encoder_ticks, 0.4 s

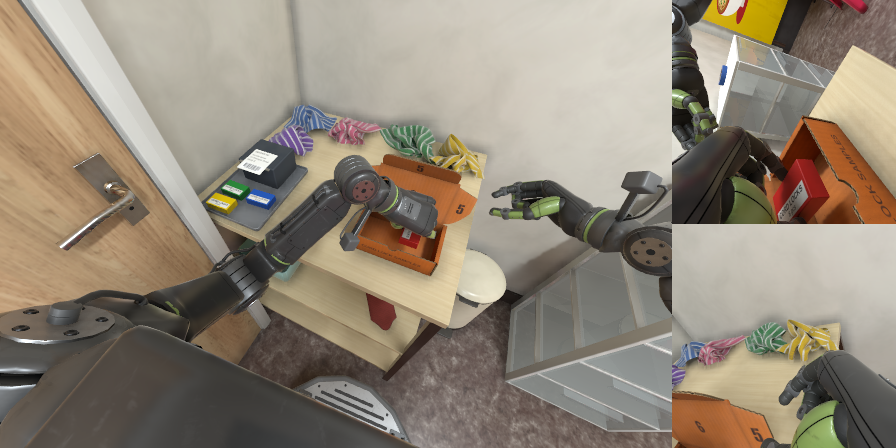R joints 38 53 -36 105 76 -40 58, 543 -157 956, 8 85 -53, 100 -10 -1, 21, tips 15 21 124, 16 72 125, 6 43 75, -10 40 66, -22 39 60. L joints 35 12 -33 107 48 -80 -56, 484 -16 875, 49 -10 -87, 10 99 -5, 24, tips 14 -19 124, 16 -72 125, 6 -45 63, -10 -43 56, -22 -41 51. Torso joints 373. Base. Camera 94 24 1335, 59 22 -78, 35 -94 0
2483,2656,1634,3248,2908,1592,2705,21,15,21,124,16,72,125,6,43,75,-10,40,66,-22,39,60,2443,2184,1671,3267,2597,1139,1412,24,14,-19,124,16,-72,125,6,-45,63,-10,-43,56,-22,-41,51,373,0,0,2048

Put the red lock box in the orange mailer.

2483,2656,1634,3248,2909,1593,2704,21,15,21,124,15,72,125,6,43,75,-11,40,66,-22,39,59,2390,2193,1652,3213,2588,1227,1347,9,15,-28,123,16,-63,124,6,-45,63,-11,-43,56,-21,-41,51,373,0,0,2048
